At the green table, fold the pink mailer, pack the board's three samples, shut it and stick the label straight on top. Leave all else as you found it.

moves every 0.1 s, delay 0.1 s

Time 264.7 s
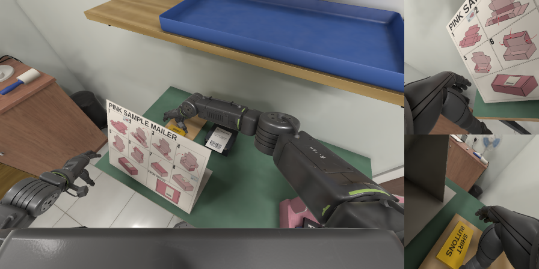C556 R473645357495600493417500556081t512477596i518602596m503602597r489602594l476599577e551582304 L408632300499599517508517402081t513511603i518411604m503410605r490410602l477414587e393582197 E500556

R495538495
R497534496
R499522498
R501511499
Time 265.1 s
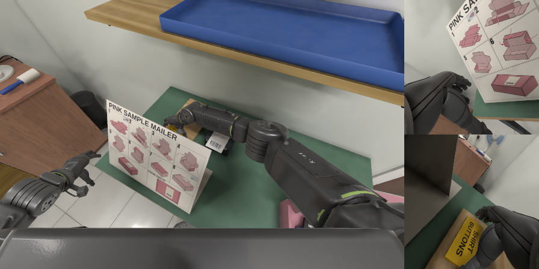C556 R471656356496600493417500555081t512477596i518602596m503602597r489602594l476599577e546586301 L408632300499599517508517402081t513511603i518411604m503410605r490410602l477414587e393582197 E500556

hold
hold
hold
Rt500502502i500496502m500498502r500498502l500499502
Rt500508505i500491505m500492505r500493505l501494506
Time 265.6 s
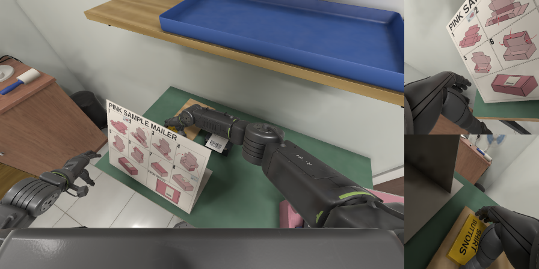C556 R471658356496600494417500555081t512477596i518602596m503602597r489602594l476599577e543587300 L408632300499599517508517402081t513511603i518411604m503410605r490410602l477414587e393582197 E500556

Rt500512507i500488507m500488507r500489507l501490508
Ri500490506m500488506r500488506l500489508
Rt500507504i500490505m500488504r500488503l500491506
Rt500499500i500499500m500501500r500499500l500497502
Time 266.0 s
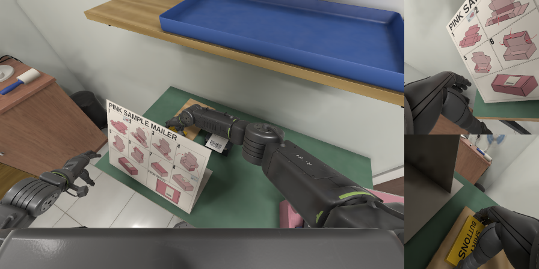C556 R471658356496600494417500555081t512485601i518593602m503592604r490593601l477590584e543587300 L408632300499599517508517402081t513511603i518411604m503410605r490410602l477414587e393582197 E500556

Rt500501499i500498500m500502499r500498501
Rt499508501i500497500m500501499r500500501
Rt499510502m500498500r500497501
Ri499495502m500495501r500498501
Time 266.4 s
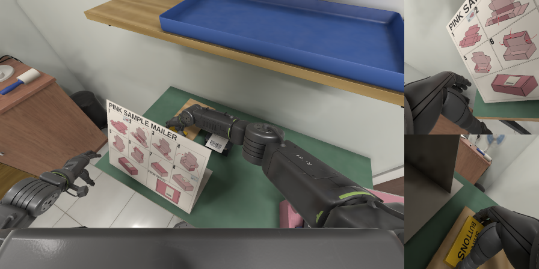C556 R471658356496600494417500555081t513485601i518591603m503592604r489590602l477586587e544588300 L408632300499599517508517402081t513511603i518411604m503410605r490410602l477414587e393582197 E500556

Rt499509503i499492504m500494502r501500500l500498501
hold
Rt499509502i500491503r500499500
R501500499t499512502i500491503m500495501r500498501l499500500
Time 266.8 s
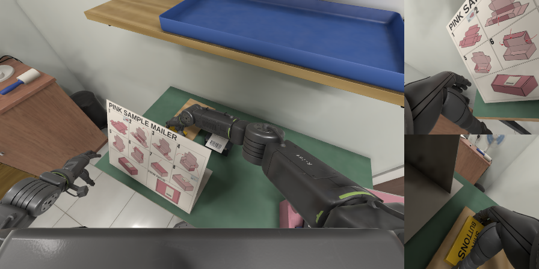C556 R471658356496600494417500555081t513487602i518591603m503590605r490591601l477584588e544587300 L408632300499599517508517402081t513511603i518411604m503410605r490410602l477414587e393582197 E500556

Rt499511502
hold
Ri500489504m501493501r500496501
R501499499
R501491499
